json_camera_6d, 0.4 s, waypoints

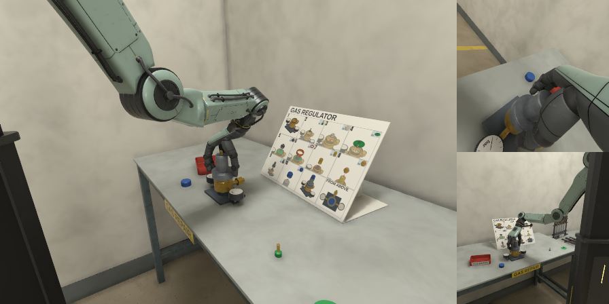R -20 58 911, 5 95 30, -78 -15 61, 86, tips 19 4 148, 31 108 150, 8 109 150, -14 51 74. Base. Camera 1235, -6 -95 -31
{"arm": {"position": [-0.020, 0.058, 0.911], "rotation": [-0.628, 0.270, -0.730, -0.776, -0.152, 0.612], "gripper": 0.086, "thumb": [0.019, 0.004, 0.148], "index": [0.031, 0.108, 0.150], "middle": [0.008, 0.109, 0.150], "ring": [-0.014, 0.051, 0.074]}, "base": [0.000, 0.000, 0.000]}

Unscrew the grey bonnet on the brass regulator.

{"arm": {"position": [-0.020, 0.050, 0.908], "rotation": [-0.967, 0.134, -0.217, -0.248, -0.288, 0.925], "gripper": 0.079, "thumb": [0.020, 0.007, 0.148], "index": [0.031, 0.105, 0.150], "middle": [0.008, 0.106, 0.150], "ring": [-0.014, 0.049, 0.079]}, "base": [0.000, 0.000, 0.000]}
